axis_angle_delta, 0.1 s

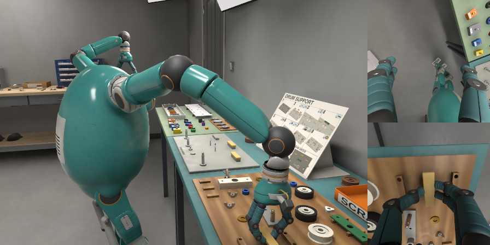R 142 -776 31, -6 1 -100, -94 33 6, 15, tips 0 -15 143, 12 17 146, -12 16 146. L 260 542 326, -1 2 -100, 65 -76 -2, 126, tips 0 75 145, 12 -74 147, -12 -74 147. Base. Camera -333 -1211 469, 48 84 -24, 87 -50 -2

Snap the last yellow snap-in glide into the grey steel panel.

right position: 0.1 0.3 3.4; gripper: 0.0; thumb: 0.0 3.7 -2.5; index: 0.0 -3.3 -1.7; middle: 0.0 -3.3 -1.8
left position: 0.0 0.0 0.0
base: 0.0 0.0 0.0
